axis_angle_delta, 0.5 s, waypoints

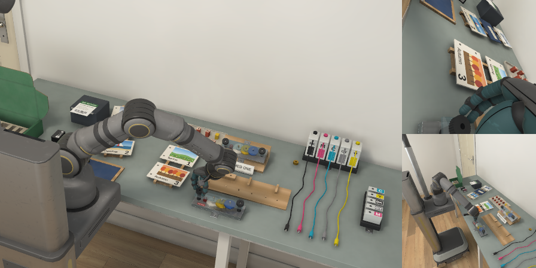R 296 -330 54, 0 -1 -100, 63 78 -1, 29, tips 13 19 104, 20 60 105, 6 60 105. Base. Camera -949 -703 1166, 79 24 -56, 34 -94 7

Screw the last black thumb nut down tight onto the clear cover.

position: -0.1 0.0 0.0; rotation: 0.01 0.01 1.00 21.2; gripper: 2.9; thumb: -0.1 0.0 0.0; index: 0.0 0.0 0.0; middle: 0.0 0.1 0.0
base: 0.0 0.0 0.0
